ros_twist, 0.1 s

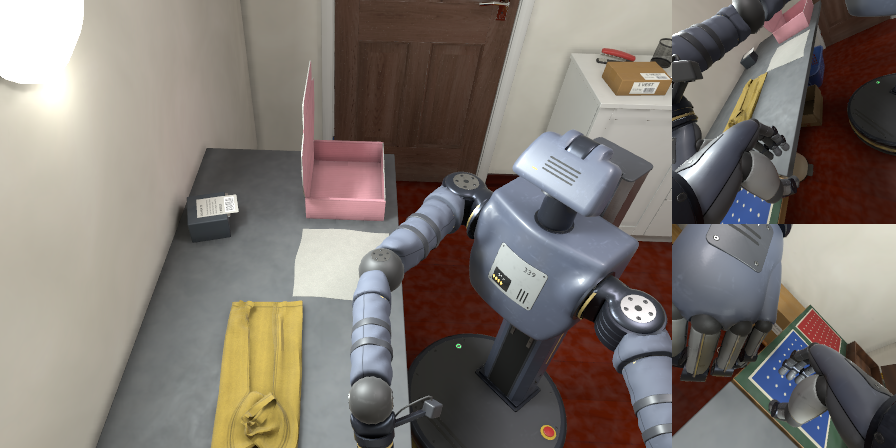R 637 173 897, 0 0 -100, 45 89 0, 40, tips 15 20 124, 21 74 126, 4 74 125, -13 75 122, -28 77 109. L 515 225 907, 0 -1 -100, 4 100 -1, 39, tips 15 -20 124, 21 -74 125, 4 -74 126, -13 -75 122, -28 -77 109. Base. Camera 889 353 1879, -43 -57 -70, -80 59 1

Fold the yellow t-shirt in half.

right_twist: {linear: {x: 0.002, y: -0.018, z: 0.000}, angular: {x: 0.00, y: 0.00, z: 0.00}}
right_gripper: {position: 0.039}
right_thumb: {thumb_x: 0.000, thumb_y: 0.000, thumb_z: 0.000}
right_index: {index_x: 0.000, index_y: 0.000, index_z: 0.000}
right_middle: {middle_x: 0.000, middle_y: 0.000, middle_z: 0.000}
right_ring: {ring_x: 0.000, ring_y: 0.000, ring_z: 0.000}
right_little: {little_x: 0.000, little_y: 0.000, little_z: 0.000}
left_twist: {linear: {x: 0.003, y: -0.016, z: 0.003}, angular: {x: 0.00, y: 0.00, z: 0.00}}
left_gripper: {position: 0.039}
left_thumb: {thumb_x: 0.000, thumb_y: 0.000, thumb_z: 0.000}
left_index: {index_x: 0.000, index_y: 0.000, index_z: 0.000}
left_middle: {middle_x: 0.000, middle_y: 0.000, middle_z: 0.000}
left_ring: {ring_x: 0.000, ring_y: 0.000, ring_z: 0.000}
left_little: {little_x: 0.000, little_y: 0.000, little_z: 0.000}
cmd_vel: {linear: {x: 0.022, y: 0.000}, angular: {z: 0.00}}
